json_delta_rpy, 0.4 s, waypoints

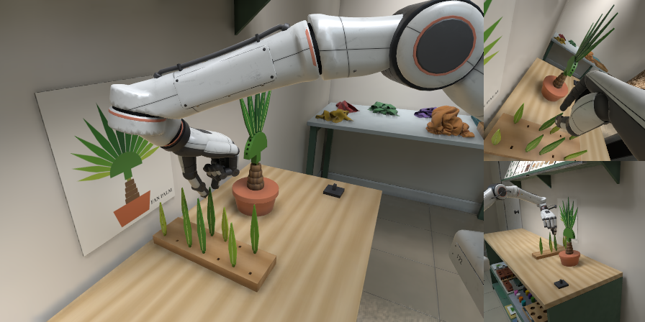R 726 -81 983, -1 -19 -98, -42 -89 17, 4, tips 21 48 177, 22 85 179, 9 61 106, -14 57 94, -31 55 85. Base. Camera 490 480 1315, 24 -88 -40, -96 -26 -1

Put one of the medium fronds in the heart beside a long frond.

{"arm": {"position": {"x": 0.7, "y": -1.3, "z": -33.6}, "rotation": {"roll": 0.1, "pitch": -0.1, "yaw": 0.6}, "grip": 0.00, "thumb": {"thumb_x": 0.0, "thumb_y": 5.0, "thumb_z": 0.0}, "index": {"index_x": 1.5, "index_y": -9.0, "index_z": 0.1}, "middle": {"middle_x": 0.1, "middle_y": 0.5, "middle_z": -0.5}, "ring": {"ring_x": 0.0, "ring_y": 0.0, "ring_z": -0.2}, "little": {"little_x": 0.6, "little_y": 0.0, "little_z": -0.9}}, "base": {"forward": -0.2, "left": 0.1, "turn_left": 0.0}}
